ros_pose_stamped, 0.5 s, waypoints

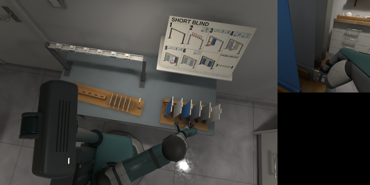R 494 350 42, 5 58 -81, 100 -1 6, 0, tips 15 40 123, 21 52 126, 3 52 124. Base. Camera 163 164 1316, -3 27 -96, 99 14 1
pose: {position: {x: 0.4941, y: 0.3499, z: 0.0421}, orientation: {x: -0.671, y: -0.675, z: -0.235, w: 0.194}}
gripper: {position: 0.0000}
thumb: {thumb_x: 0.0148, thumb_y: 0.0405, thumb_z: 0.1234}
index: {index_x: 0.0209, index_y: 0.0516, index_z: 0.1257}
middle: {middle_x: 0.0034, middle_y: 0.0520, middle_z: 0.1245}
base: {forward: 0.0000, left: 0.0000, turn_left: 0.000}

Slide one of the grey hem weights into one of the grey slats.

pose: {position: {x: 0.4944, y: 0.3499, z: 0.0416}, orientation: {x: -0.671, y: -0.675, z: -0.235, w: 0.194}}
gripper: {position: 0.0094}
thumb: {thumb_x: 0.0149, thumb_y: 0.0330, thumb_z: 0.1239}
index: {index_x: 0.0207, index_y: 0.0609, index_z: 0.1257}
middle: {middle_x: 0.0032, middle_y: 0.0599, middle_z: 0.1251}
base: {forward: 0.0001, left: 0.0000, turn_left: 0.000}
